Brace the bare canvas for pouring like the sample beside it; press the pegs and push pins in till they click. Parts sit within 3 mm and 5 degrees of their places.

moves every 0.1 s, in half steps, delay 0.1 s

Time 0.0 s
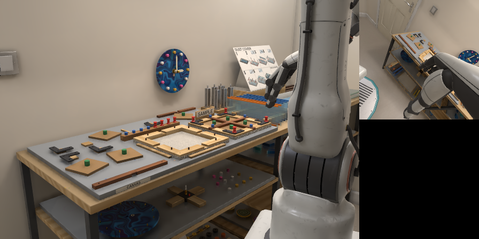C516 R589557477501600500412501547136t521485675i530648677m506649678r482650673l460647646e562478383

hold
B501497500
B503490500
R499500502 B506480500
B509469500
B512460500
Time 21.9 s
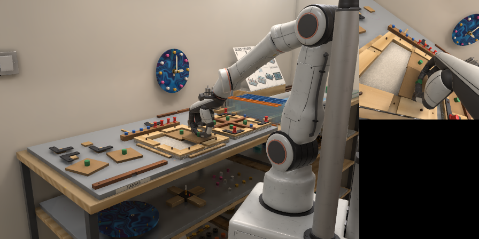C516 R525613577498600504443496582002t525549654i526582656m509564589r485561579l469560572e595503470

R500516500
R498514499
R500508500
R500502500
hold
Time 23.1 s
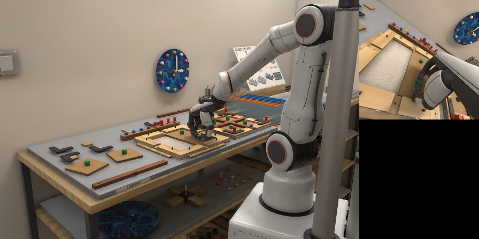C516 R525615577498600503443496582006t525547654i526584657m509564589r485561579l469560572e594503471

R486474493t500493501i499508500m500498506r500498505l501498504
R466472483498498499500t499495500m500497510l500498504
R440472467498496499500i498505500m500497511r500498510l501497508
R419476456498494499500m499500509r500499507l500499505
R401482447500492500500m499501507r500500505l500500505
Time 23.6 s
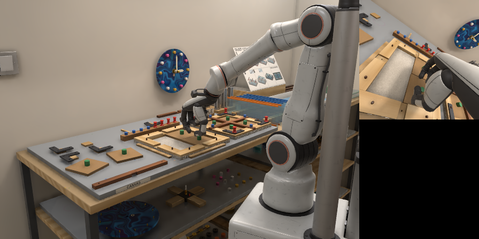C516 R513608570499600503441497581014t524541654i524592657m509561600r486558588l469556580e597503472

R394488443500492500500t500501500r500500503l501500502
R392492443497494501500r500500503l501500502
R391496442497492501500l501500502
R392500443497492501500m500500501r500499502l501500502
R393504441497492501500r500499502
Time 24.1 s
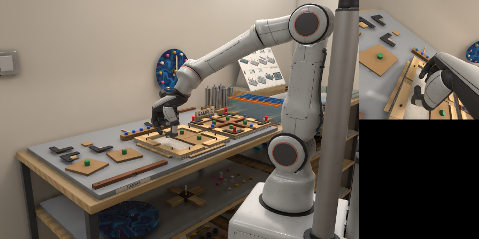C516 R484606555500600503436498577013t524542654i524592657m509561604r486558593l469557583e590502482

R393506441497492501500l501499501
R396510444496492503500
R408514451496492503500l500499501
R424520459497494501500
R449522472
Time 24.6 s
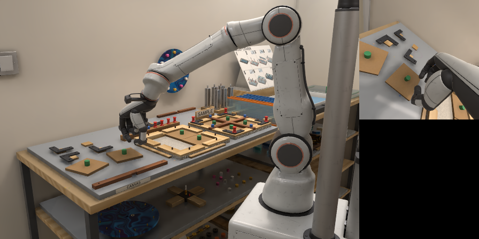C516 R457609541501600502431500572013t524542654i524592657m509561605r486557594l469555585e572503489

R472520484498498504500
R489510495498498504500
R498504499
hold
hold
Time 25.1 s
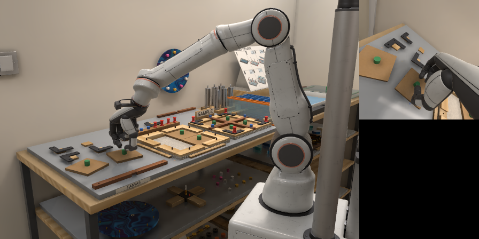C516 R453612539501600501430500571013t524542654i524592657m509561605r486557594l469555585e568504490

hold
hold
R504498500
hold
hold
R502498501
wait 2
R502508501t500504500i501494499
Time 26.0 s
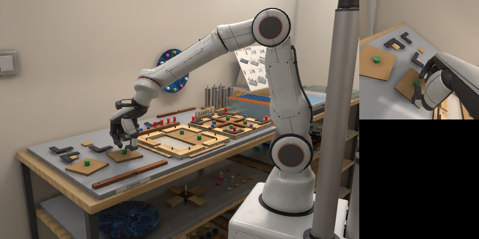C516 R453612539500600501430500571013t524542654i524592657m509561605r486557594l469555585e569504490

R503520499
R503520499t500504500
R500512500i500495500
Rt500502500
Rt500502500i500495500
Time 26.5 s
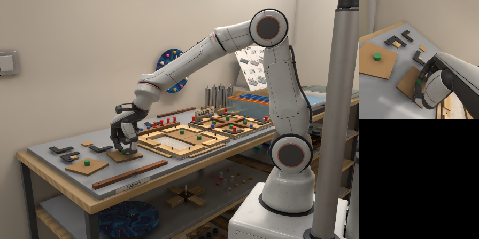C516 R453616539500600501430500571006t524546654i525586657m509561605r486557594l469555585e567505490

R503498499t500503500i501495500
Rt500499500i500499500
Rt501505498i501495497m500501498r500500498l501500498
R502498501t501510495i502490494m500500496r500500496l501501496
R502488501t502514493i503487492m500500495r500500496
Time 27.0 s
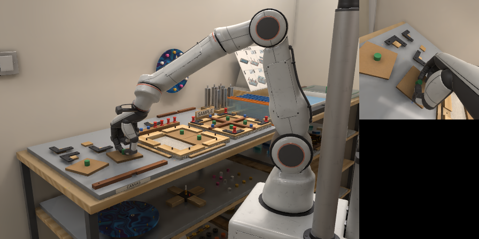C516 R453616539500600501430500571003t525548654i526583656m509562604r486557593l470555584e567505490

R505474503m500500495r500500496l501501496
R517464515500498500500t502514495i502487494m500500495r500500496l501501496
R534460535502496501500m500500496r500501496
R558462561502492501500m500500496r500501496l500501497
R578468580502490501500i502486493m500500496r500501496l500501497
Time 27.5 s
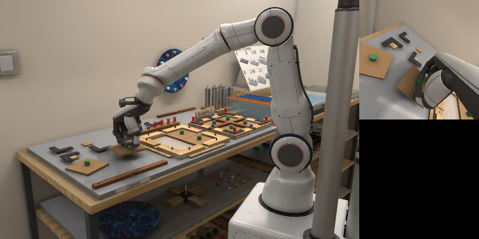C516 R458608544500600502428499570001t525550654i526582656m509562596r486557587l470557578e575503489

R585476589501490503500m500500496r500501496l500501497
R585486588502490501500m500501496r500501496l500501497
R579494583502490501500
R574500579502490501500m500502498r499502498l500501498
R561506565503492499500
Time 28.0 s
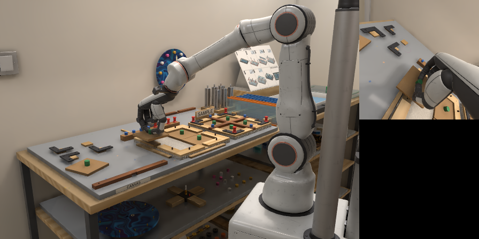C516 R480604567498600502422497563001t525550654i526582656m509563590r486558581l469559573e583502487

R549512550503494499500
R533518533t502513494m500500499r500502499
R521522520501498498500
R512516508
R504506502
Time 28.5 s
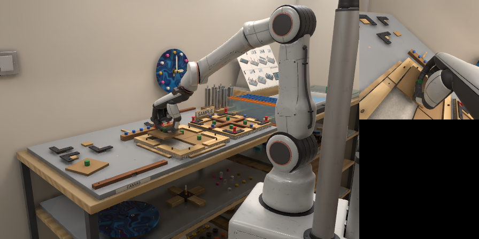C516 R490609577498600503420497559002t525550654i526582656m509564589r486561580l469559572e582502490

hold
hold
hold
hold
hold
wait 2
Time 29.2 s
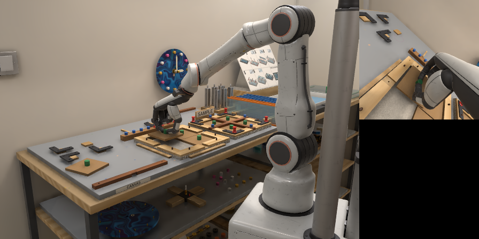C516 R490609578498600503420497559002t525550654i526582656m509564589r486561580l469559572e582502490

R501504498500502500500
R501508498500504500500
R498512499
R496514500
R485510499
R478504500
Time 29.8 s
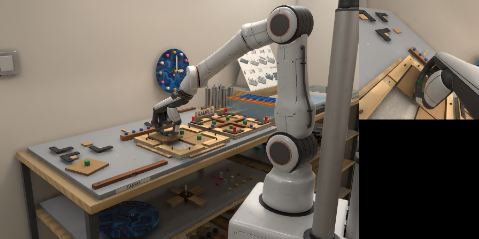C516 R489612577499600503421497561002t525550654i526582656m509564589r486561580l469559572e580503491

R484504501
R498510499
R503514499
R503514499
R503508499
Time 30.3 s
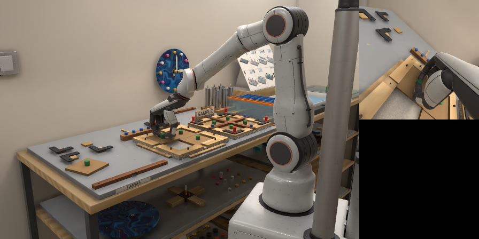C516 R486615578499600503421497561002t525549654i526582656m509564589r486561580l469559572e578503493

hold
hold
Rt501510496i502490495
R502496501t501504499i501496499
Rt500499500i500501500
R500494500t500499500
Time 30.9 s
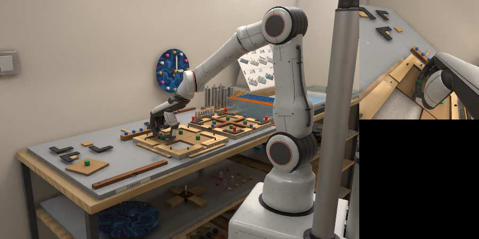C516 R487615578498600503421497561004t525548654i526583657m509564589r486561580l469559572e578503493

R501490498t500498499i500502499
R499482497t500498499i500502499
R488472485t500494500i499507499m500499503r500499502l500499502
R472468468t500494501i499507500m500499508r500500505l500500504
R450470443498498499500t500497501m500497510r500499506l500498505
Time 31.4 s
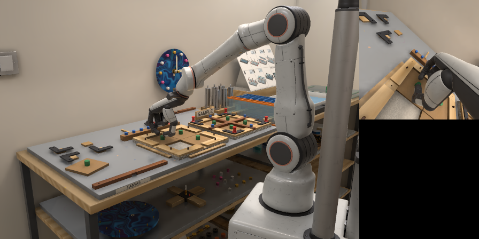C516 R483610574498600503421497561012t524542654i525590656m509563592r486560582l468559574e580503491

R431474424m500499510r500499504l501497508
R418480411498498499500m500500508r500496506
R412486403m500501506r500498506l501500504
R414494404498496499500r500498506l501500502
R415496403r500500503l501500502
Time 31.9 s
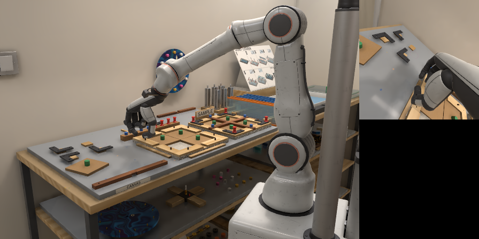C516 R462605551500600503419498559013t524542655i525592656m509562604r486557591l469557582e576503489

R413498402r500500503
R412502403497498501500l500499502
R412506403497496501500r500500501
R416510405
R423514413497498501500m500500501l501500500
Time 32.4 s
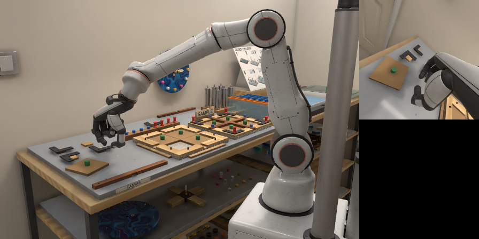C516 R437606525500600502418499557013t524542655i525592656m509562605r486557594l469555585e562506489

R435520426497498501500
R454522449
R476520472498498504500
R492510489
hold
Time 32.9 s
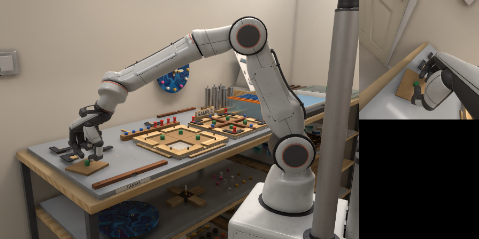C516 R426612512500600501417500556013t524542655i525592656m509561605r486557594l470555585e551510487

hold
R504498502
hold
R504498502
R504498505
hold
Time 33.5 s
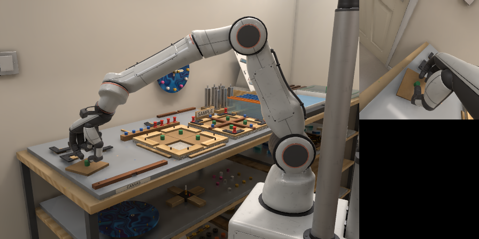C516 R426612512500600501417499556013t524542655i525592656m509561605r486557594l470555585e552509487

hold
hold
R503508499t500505500i500496500
R503520499
R503520499i500495500
R504512502t500502500i501495500
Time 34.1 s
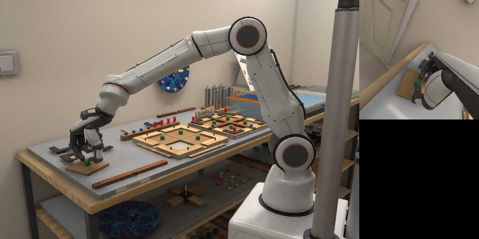C516 R426615513500600501417500556008t525546655i525589656m509561605r486557594l470555585e551510487

hold
Rt500502500i501495500
R502498501t500503500i500495500
Rt500499500i499500500
Rt500504497i500496497m500500498r500500498l500500498
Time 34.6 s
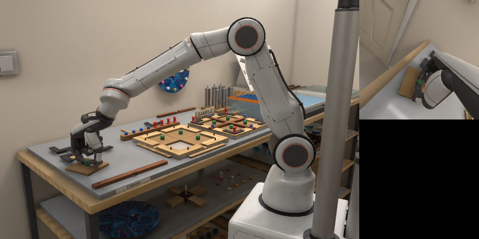C516 R426616513500600501417499556003t524548655i525584657m509561605r486557594l470555585e550510487

R503496499t501510495i502491494m500499495r500500496l501500496
R503486499t502514494i503487493r500500496
R505474503t502512495m500500495r500500496l501501496
R520464513500502500500t502513495i502487494m500500495r500500496l501501496
R541458525500504500500r500500496
